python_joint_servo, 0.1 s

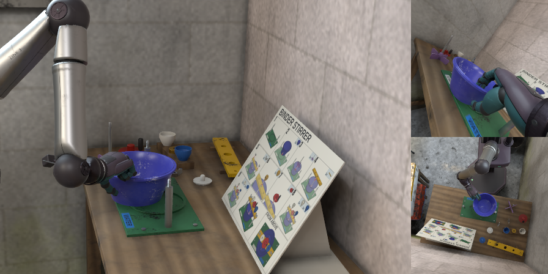R joints 15 49 -36 123 101 95 -161, 434 -91 84, 42 37 -83, 65 51 56, 35, tips 15 22 125, 23 71 126, 7 71 125, -10 40 66, -22 40 59. Torso joints 654. Base. Camera -10 -1604 746, 39 87 -32, 92 -39 4
arm.servo_j([0.258, 0.862, -0.630, 2.149, 1.766, 1.652, -2.802])
arm.gripper.move(0.035)
arm.move_thumb(0.015, 0.022, 0.125)
arm.move_index(0.023, 0.071, 0.126)
arm.move_middle(0.007, 0.071, 0.125)
arm.move_ring(-0.010, 0.040, 0.066)
arm.move_little(-0.022, 0.040, 0.059)
torso.move(0.654)
base.move(0.000, 0.000, 0.000)

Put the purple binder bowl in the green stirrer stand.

arm.servo_j([0.236, 0.845, -0.643, 2.162, 1.747, 1.634, -2.824])
arm.gripper.move(0.034)
arm.move_thumb(0.015, 0.022, 0.124)
